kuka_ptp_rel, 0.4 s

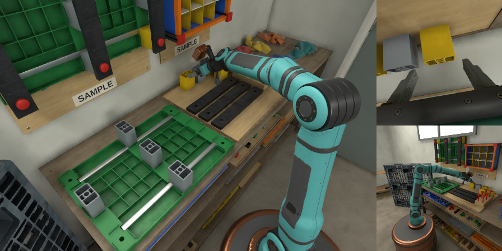R joints 23 10 101 48 31 -64, 857 -246 128, 78 8 -62, -11 99 0, 86. Camera 88 510 788, 53 -48 -70, -67 -74 1

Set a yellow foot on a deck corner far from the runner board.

PTP_REL {A1 -0.99, A2 2.23, A3 -0.99, A4 0.87, A5 -1.50, A6 -0.60}
